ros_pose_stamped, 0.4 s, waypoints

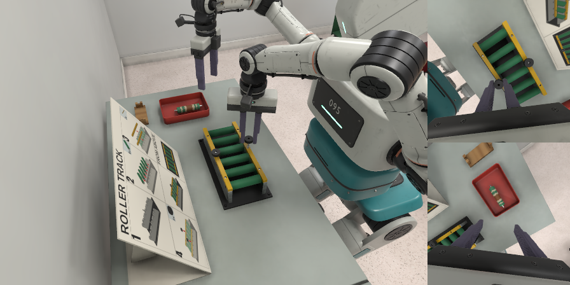R 404 -364 958, 0 1 -100, -63 -77 -1, 90. L 346 -81 909, 0 0 -100, 93 -38 0, 24. Base. Camera 588 496 1495, -16 -70 -70, -97 25 -3
right_pose: {position: {x: 0.4041, y: -0.3638, z: 0.9581}, orientation: {x: -0.942, y: 0.336, z: 0.001, w: 0.003}}
right_gripper: {position: 0.0897}
left_pose: {position: {x: 0.3465, y: -0.0814, z: 0.9088}, orientation: {x: 0.830, y: 0.558, z: -0.003, w: 0.000}}
left_gripper: {position: 0.0245}
base: {forward: 0.0000, left: 0.0000, turn_left: 0.000}

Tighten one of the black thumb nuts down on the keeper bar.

right_pose: {position: {x: 0.4047, y: -0.3673, z: 0.9581}, orientation: {x: -0.943, y: 0.332, z: 0.002, w: -0.001}}
left_pose: {position: {x: 0.3467, y: -0.0800, z: 0.9053}, orientation: {x: 0.830, y: 0.558, z: -0.003, w: 0.000}}
left_gripper: {position: 0.0000}
base: {forward: -0.0001, left: 0.0000, turn_left: 0.000}
